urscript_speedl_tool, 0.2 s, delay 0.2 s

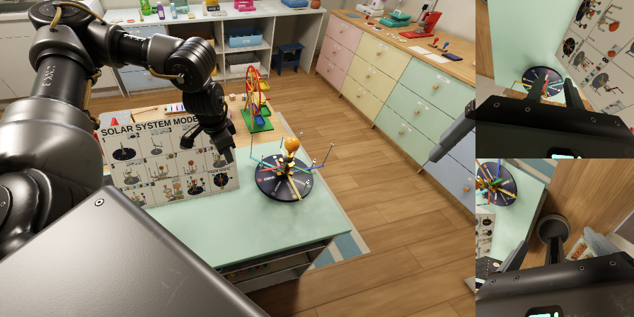R 327 212 167, 0 100 0, 81 0 -59, 110. L -34 463 435, 20 97 11, -43 -1 90, 37. Base. Head 36 48. Camera 683, 0 74 67, 100 0 0

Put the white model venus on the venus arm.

speedl(in_tool([0.000, 0.000, 0.000, 0.00, 0.00, 0.00]), a=5) # right
rq_move(0) # right
speedl(in_tool([0.261, 0.044, 0.078, 0.03, 0.05, 0.13]), a=5) # left
rq_move(169) # left
set_base([0.000, 0.000, 0.00])
set_head([0.00, 0.00])
